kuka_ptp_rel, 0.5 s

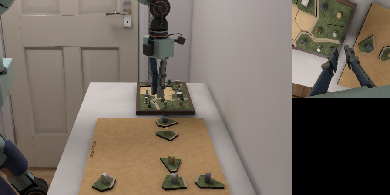R joints 0 42 -4 86 4 52 -30, 591 -24 94, 0 1 -100, 42 -91 -1, 20. Torso joints 366. Base. Camera 331 -1270 553, 16 92 -36, 99 -17 1

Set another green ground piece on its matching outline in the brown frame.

PTP_REL {A1 12.87, A2 3.50, A3 7.03, A4 -4.46, A5 -6.46, A6 0.73, A7 -35.74}
